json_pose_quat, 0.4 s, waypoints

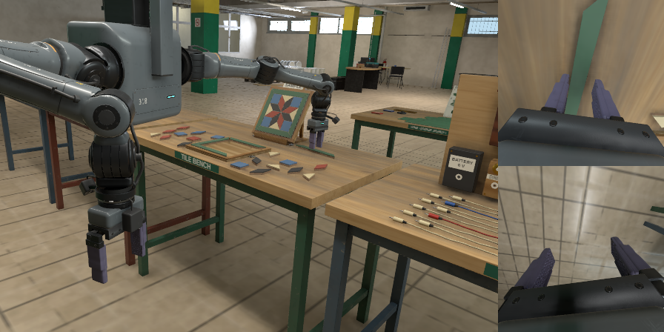R 332 -450 55, 0 0 -100, 0 100 0, 94. L 393 760 34, 0 0 -100, -42 -91 0, 40. Base. Camera 808 -945 460, -38 87 -30, 91 41 5
{"right": {"position": [0.332, -0.450, 0.055], "rotation": [0.000, 0.000, 1.000, 0.000], "gripper": 0.094}, "left": {"position": [0.393, 0.760, 0.034], "rotation": [0.001, 0.977, -0.215, -0.001], "gripper": 0.040}, "base": [0.000, 0.000, 0.000]}

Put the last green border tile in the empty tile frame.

{"left": {"position": [0.394, 0.764, 0.023], "rotation": [0.001, 0.973, -0.232, -0.001]}}
